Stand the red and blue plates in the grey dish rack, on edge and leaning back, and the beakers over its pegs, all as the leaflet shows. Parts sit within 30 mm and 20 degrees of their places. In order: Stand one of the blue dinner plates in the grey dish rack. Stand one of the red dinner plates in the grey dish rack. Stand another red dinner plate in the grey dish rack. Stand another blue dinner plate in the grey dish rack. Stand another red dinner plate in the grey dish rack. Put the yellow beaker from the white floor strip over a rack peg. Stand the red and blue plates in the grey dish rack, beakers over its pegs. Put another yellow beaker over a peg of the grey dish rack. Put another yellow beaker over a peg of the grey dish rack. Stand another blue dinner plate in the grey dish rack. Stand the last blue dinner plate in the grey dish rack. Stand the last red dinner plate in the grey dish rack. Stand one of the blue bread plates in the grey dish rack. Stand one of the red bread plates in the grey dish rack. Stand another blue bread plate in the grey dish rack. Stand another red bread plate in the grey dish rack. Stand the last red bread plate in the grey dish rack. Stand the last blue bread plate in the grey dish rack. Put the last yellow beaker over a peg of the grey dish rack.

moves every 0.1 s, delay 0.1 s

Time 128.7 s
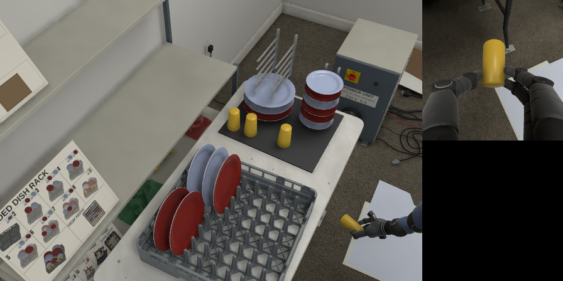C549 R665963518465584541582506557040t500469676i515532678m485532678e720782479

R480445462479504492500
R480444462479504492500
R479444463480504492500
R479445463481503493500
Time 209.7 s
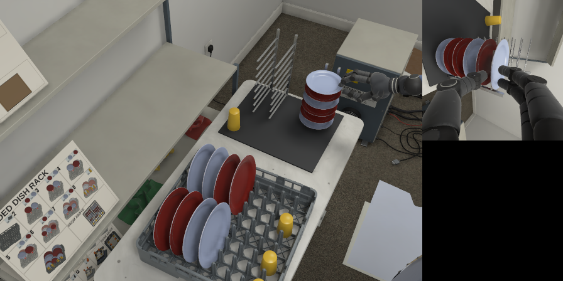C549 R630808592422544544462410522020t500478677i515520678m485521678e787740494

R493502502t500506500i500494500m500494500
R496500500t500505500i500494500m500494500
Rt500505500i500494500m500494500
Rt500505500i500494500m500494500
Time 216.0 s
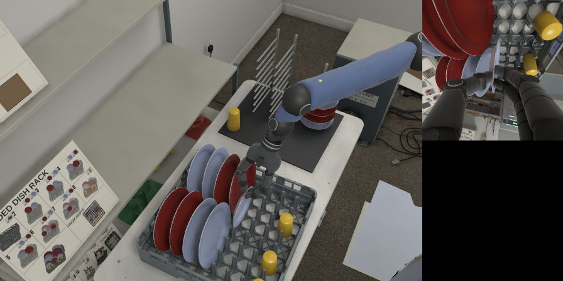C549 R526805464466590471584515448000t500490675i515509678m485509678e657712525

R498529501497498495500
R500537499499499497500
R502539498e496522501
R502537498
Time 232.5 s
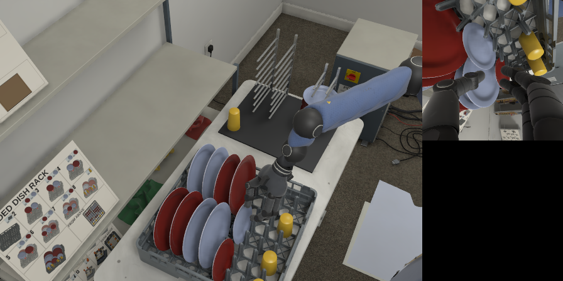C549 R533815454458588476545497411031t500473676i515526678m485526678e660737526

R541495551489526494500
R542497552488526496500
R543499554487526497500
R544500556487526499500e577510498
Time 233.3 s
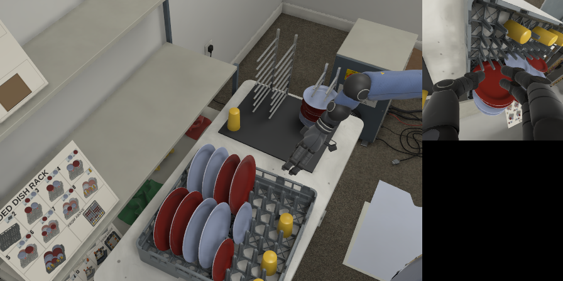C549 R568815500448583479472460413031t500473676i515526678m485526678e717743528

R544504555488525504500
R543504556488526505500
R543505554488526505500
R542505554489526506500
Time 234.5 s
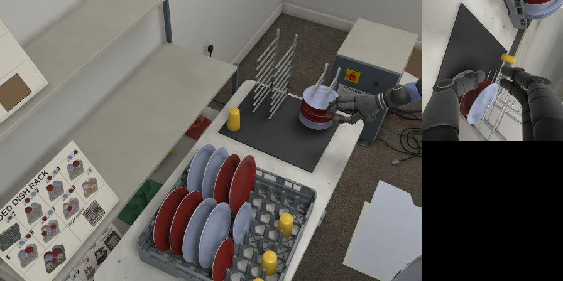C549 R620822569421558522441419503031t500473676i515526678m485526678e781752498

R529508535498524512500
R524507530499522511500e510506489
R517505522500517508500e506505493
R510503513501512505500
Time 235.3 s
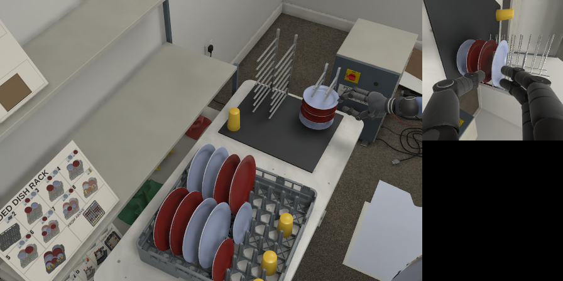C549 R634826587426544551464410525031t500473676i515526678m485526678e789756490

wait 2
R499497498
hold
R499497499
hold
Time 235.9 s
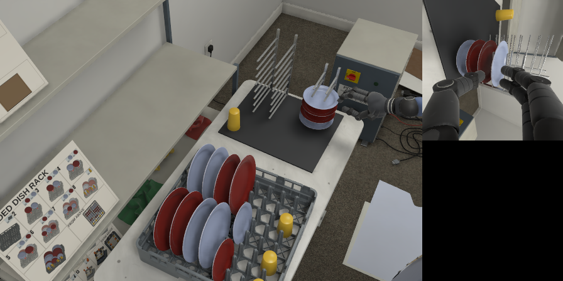C549 R633826587426544551464410525031t500473676i515526678m485526678e789756490

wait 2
R496500501t500504500i500496500m500495500
R492503504
R489505507t500504500i500496500m500495500
R488505508t500504500i500496500m500495500
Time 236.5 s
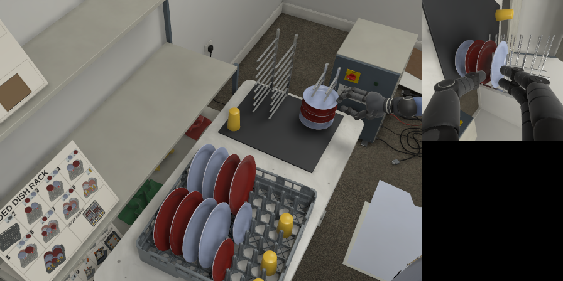C549 R632827588426544551464410525025t500475676i515524678m485523678e787757491

R488505507t500504500i500496500m500495500
R490504505t500504500i500496500m500495500
R493502504t500504500i500496500m500495500
R495501502t500504501i500496501m500495500
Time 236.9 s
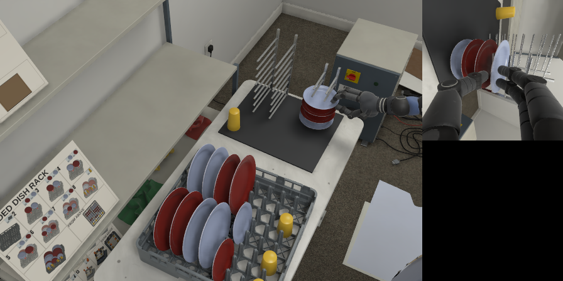C549 R627830592426544551464410525015t500480676i515519678m485517678e782761494

Rt500504501i500496501m500495500
R499499499t500504500i500495500m500495500
Rt500506500i500494500m500495500
Rt500506500i500494500m500495500
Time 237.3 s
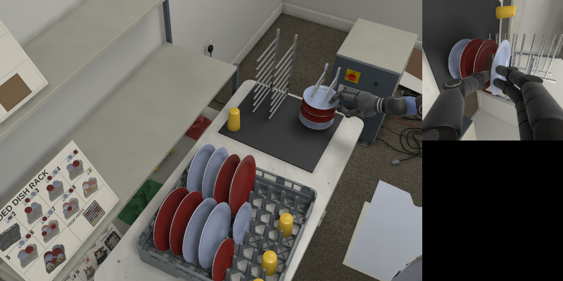C549 R626831592426544551464410525005t500485677i515514679m485512678e781762495

Rt500500499i500494500m500500499
Rt500506497i500496498m500494497
Rt500516492i500489494m500486494
Rt500525487i500483491m500480491
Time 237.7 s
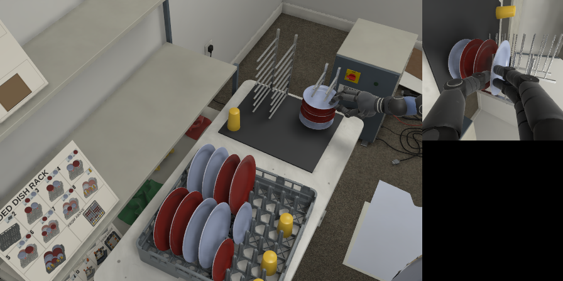C549 R626830592426544551464410525001t500487677i515510679m485510678e781762495

Rt500526486i500481491m500479490
Ri500482491
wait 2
R500498499
R501498499
hold
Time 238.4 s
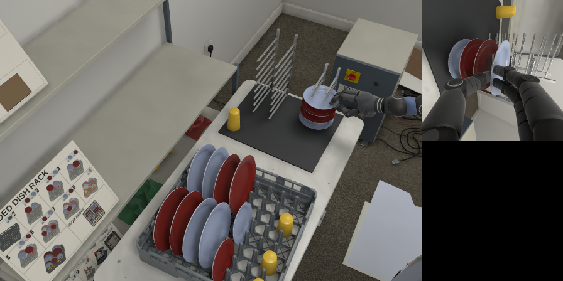C549 R626831592426544551464410525000t500489676i515509678m485509678e781762495

hold
hold
R505494491
R511489484
R518482477499500498500
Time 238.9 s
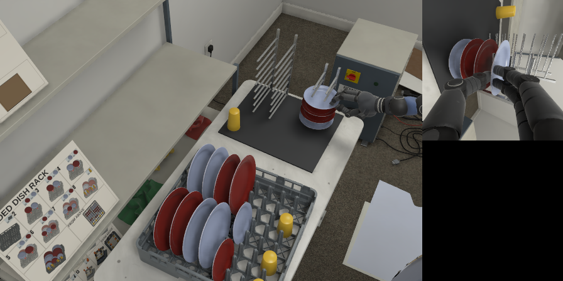C549 R627830592426544551464410525000t500489676i515509678m485509678e782761494

R520478474497500496500
R519470474493500491500
R516465476490500486500
R512464481488499482500e495473511
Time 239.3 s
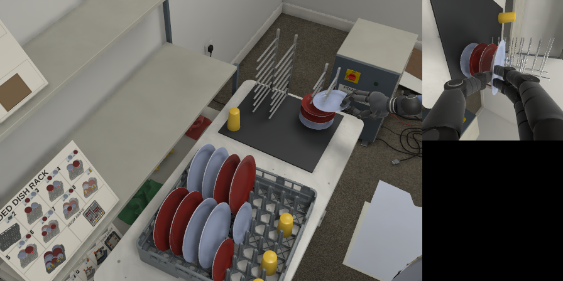C549 R635822582429551549459414529000t500489676i515509678m485509678e791753489

R508468486486499480500e482478522
R504469484488494480500e475482526
R499472476491487481500
R496478470496481483500
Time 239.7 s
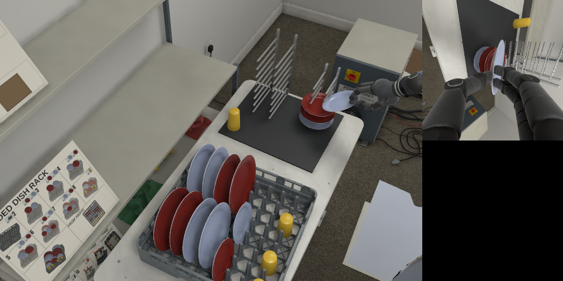C549 R640810574444574537438433540000t500489676i515509678m485509678e786743495

R492484467500477487500
R489489465501474490500
R488490464502473491500
R485491463503473492500
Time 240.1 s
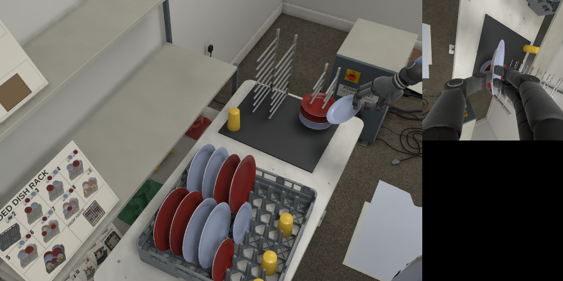C549 R638804561450584520417447518000t500489676i515509678m485509678e780739501

R481491461503472492500e482494514
R476491458504472493500
R472490455505473494500
R468492453505473495500
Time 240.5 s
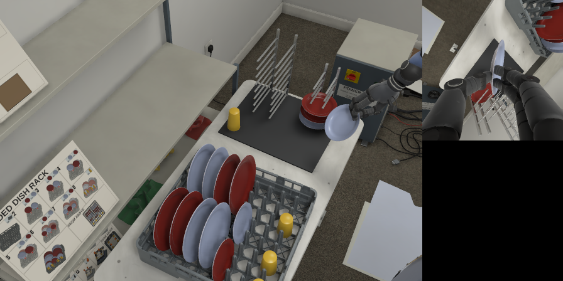C549 R631801545454588507412456481000t500490676i515509678m485509678e773737506

R464492451505472495500t500524487i500481491m500478489
R461493449506472496500e461497522
R458493448507473497500e457497522
R457493447507473498500e455498521
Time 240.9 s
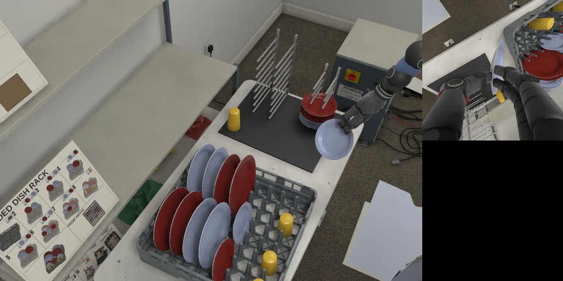C549 R617798525459591498424464445000t500489676i515509678m485509678e758736515

R455493447507473499500e449496521
R455494448508474499500
R454493447508474500500
R453494447507474500500
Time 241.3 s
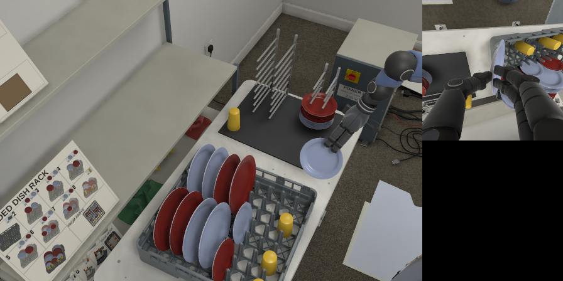C549 R600796503463593493451474417000t500489676i515509678m485509678e736734524

R453496448507474501500
R453497449507475501500e440483509
R454499450507475502500e442477507
R454499451507475503500
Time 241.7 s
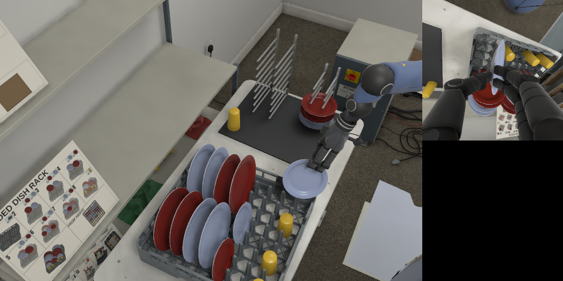C549 R580795482465593490485484402000t500489676i515509678m485509678e707731530

R453503450506474504500e445463499
R451500452506474505500e444454495
R452503451507473505500e441476493
R452507450506473505500e441504492
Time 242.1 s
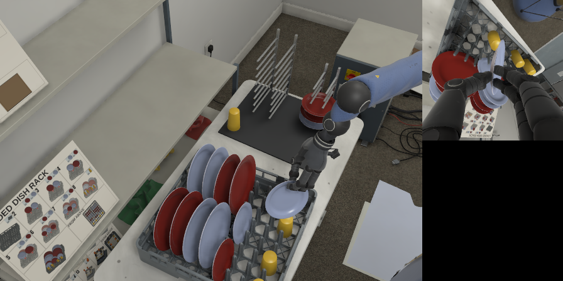C549 R561796462466593486522494403000t500489676i515509678m485509678e681716530

R452508454505474506500e446509490
R452510455504474506500
R452510455504474507500
R455510458504475507500e455523487
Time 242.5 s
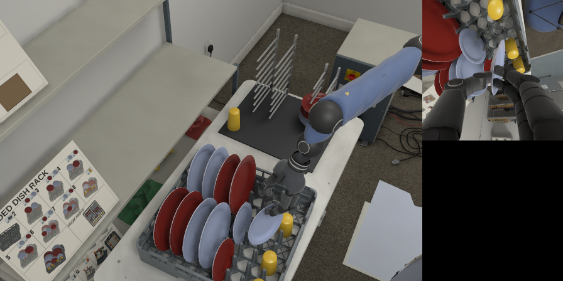C549 R541800442466592480558504419000t500489676i515509678m485509678e654717525

R459510463504477507500e460525486
R468508471503482506500
R477506480501488505500
R487502489500493503500
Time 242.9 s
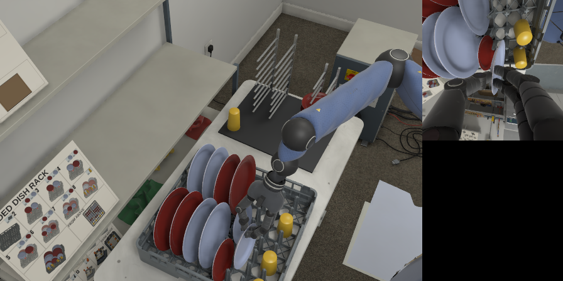C549 R524804426466590473581513443000t500489676i515509678m485509678e635724518

R495501495
hold
hold
hold
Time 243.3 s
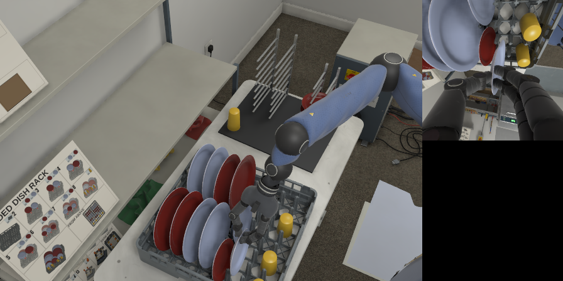C549 R520805423466589471584515448000t500489676i515509678m485509678e633725517

hold
hold
R499500499
hold
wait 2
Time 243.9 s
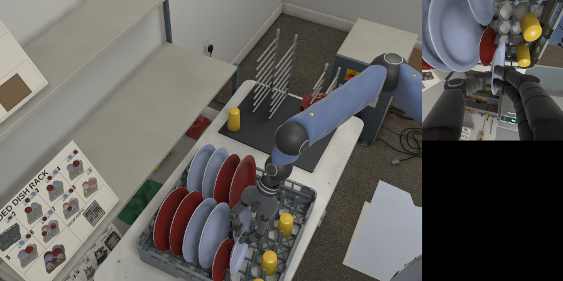C549 R520805423465589471584516448000t500489676i515509678m485509678e633726517

R501508498501501502500
R501518498502502504500
R502530498502501503500
R502537498501501502500
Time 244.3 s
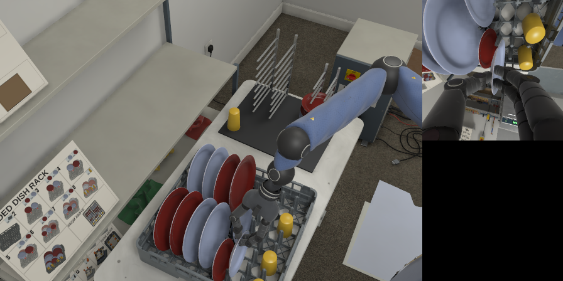C549 R520810423462589473582519447000t500489676i515509678m485509678e634729517

R502541497e505529500
R502539497e504526499
R502529498
R501520498t500523488i500481490m500477488
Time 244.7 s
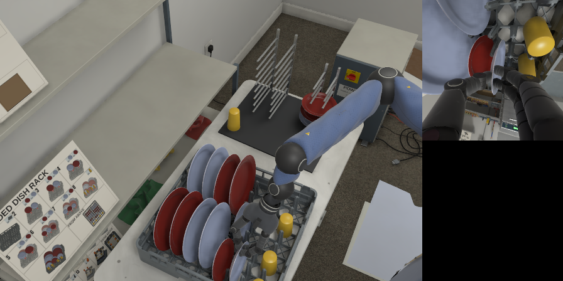C549 R521827423461588474582520446000t500489676i515509678m485509678e635740517

R501509499
hold
hold
hold
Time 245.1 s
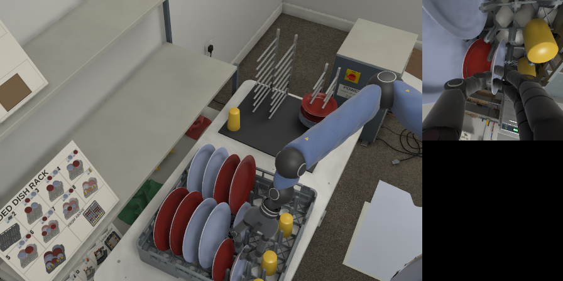C549 R522831423461588474582520446000t500489676i515509678m485509678e636744517

R499499498t500512495i500490496m500488495
R500499498t500499500i500499500m500499500
R501498498t500499500i500501500m500501500
R502496498t500498500i500503500m500503500
R503488499t500497499i500504499m500503499
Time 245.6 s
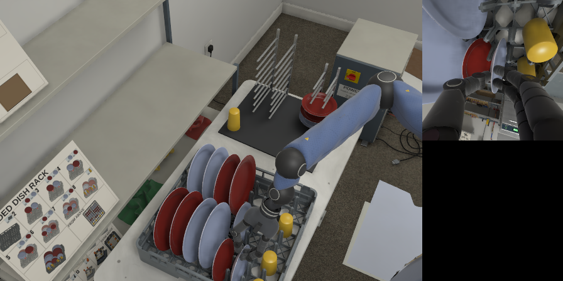C549 R522831422461588474582520446001t500487677i515510678m485511679e636744517

R505480502500501499500t500492500i500508500m500508500
R511473510499506497500t500486500i500514500m500514500
R517472517497512495500
R521480523495519492500
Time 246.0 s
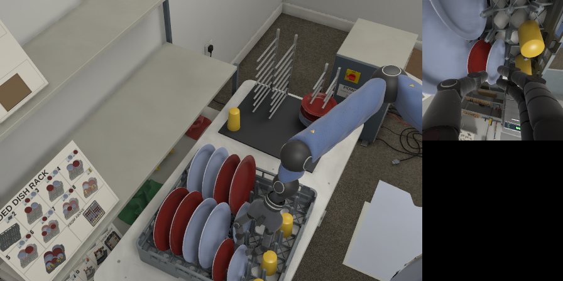C549 R525822426461589475579518441023t500476676i515521678m485521678e638739518

R522491527494523491500
R523497533493524491500e531496512
R527499539492524492500
R531500545490525494500
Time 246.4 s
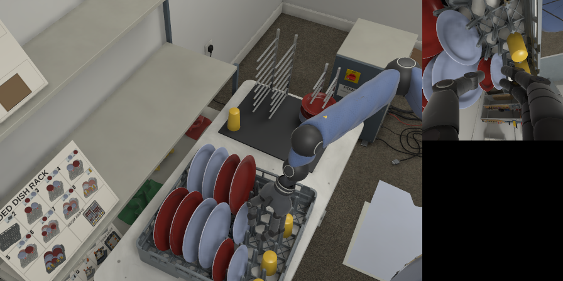C549 R535819439465591479557503418031t500472676i515526678m485526678e648735523

R534502550489525496500
R536503555488525498500
R537504555488524499500e580517508
R537504556488524500500e584515504
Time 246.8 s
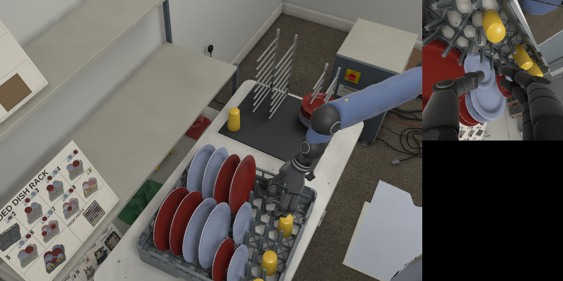C549 R550820461461589477523486404031t500472676i515526678m485526678e675740529

R537505555488524501500e581515498
R537505556487524502500e581516493
R537504556487524503500e578516488
R537505557488524503500e574514485
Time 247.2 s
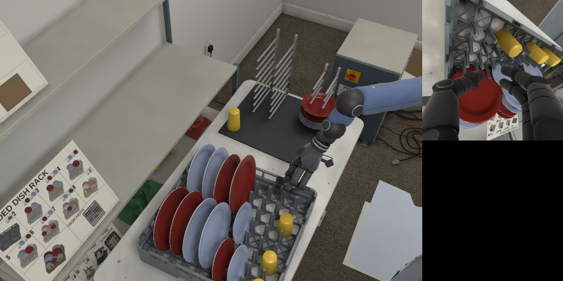C549 R565822485451584476490468406032t500472676i515526678m485526678e708746529

R537505556488524503500e569512482
R537505555487524503500e564510480
R536505554487524504500e560509478
R536506555488524505500e555508477
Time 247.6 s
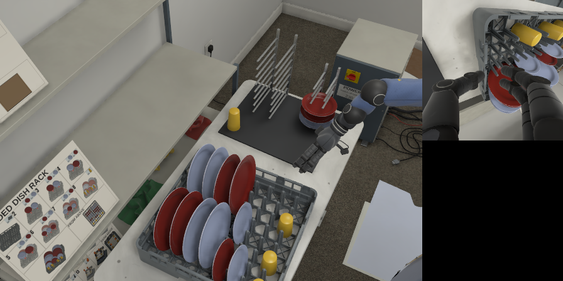C549 R580824509441578480461450423032t500472676i515526678m485526678e737750522

R537506555489525505500
R537505554489525505500
R537506553489524506500
R537506553490524507500
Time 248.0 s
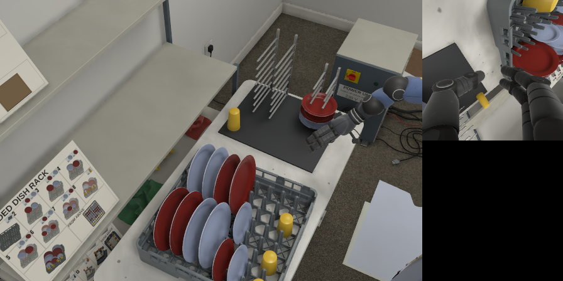C549 R596826533430571490442436450032t500472676i515526678m485526678e758753513

R537507551491525507500e537503476
R536507550492525508500e534501477
R535507549492525509500
R534508547493526510500
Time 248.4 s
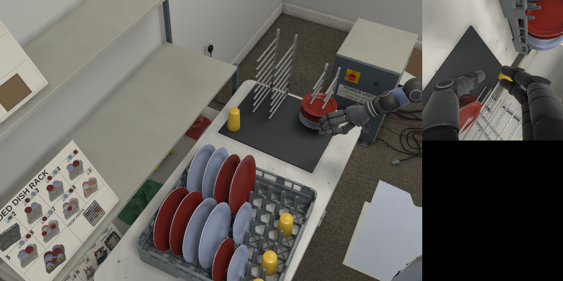C549 R611830556423563507437424482032t500472676i515526678m485526678e773754503

R534508545494526510500
R532509541496526510500
R530508538497525511500
R525508531499523511500
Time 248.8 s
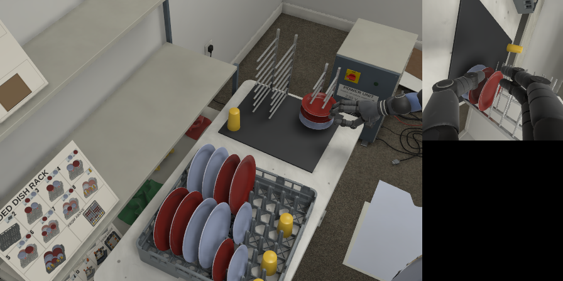C549 R625833575421554530447416511032t500472676i515526678m485526678e783757495

R521507525500521510500e508508490
R514505516500516507500e504507494
R508503510501510505500e502507496
R502501503501505502500
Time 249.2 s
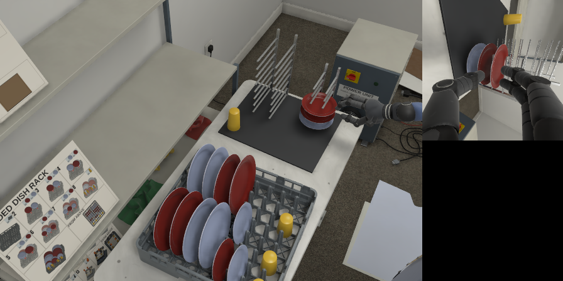C549 R633836586425546549462411525032t500472676i515526678m485526678e787759491

R500499500
hold
hold
hold
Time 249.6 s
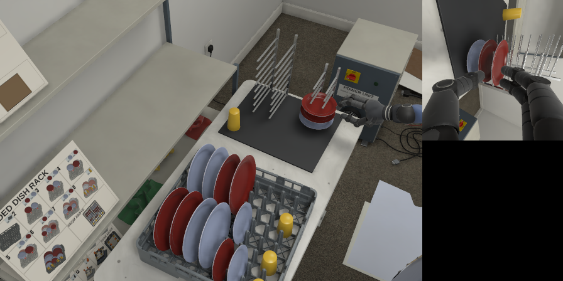C549 R634837587426544551464410525032t500472676i515526678m485526678e787761490

hold
R499498498
R499497498
hold
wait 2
